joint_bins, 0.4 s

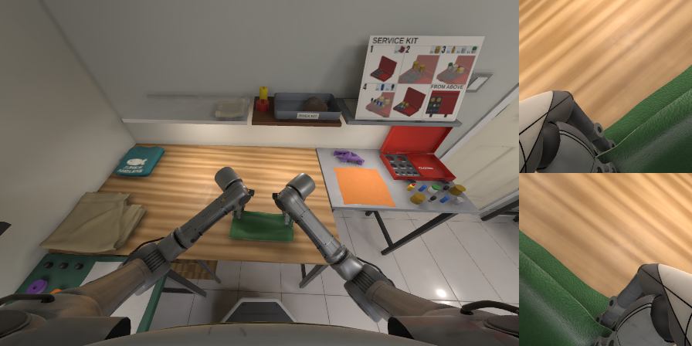R joints 16 13 -33 107 17 -104 44, 484 -118 34, -50 5 -87, 87 -2 -50, 1, tips 16 35 136, 26 52 135, 3 53 134, -11 51 131. L joints 24 17 -41 102 26 -99 44, 510 87 35, -50 4 -87, -86 14 50, 0, tips 16 -37 135, 26 -53 135, 3 -53 134, -11 -51 131. Torso joints 820. Base. Head 0 48. Camera 134 0 737, 67 0 -75, 0 -100 0

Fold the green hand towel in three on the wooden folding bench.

124 129 126 138 122 127 130 0 128 128 128 128 128 128 128 128 128 128 128 128 123 130 127 140 122 126 131 0 128 128 128 128 128 128 128 128 128 128 128 128 128 128 128 128 128 128
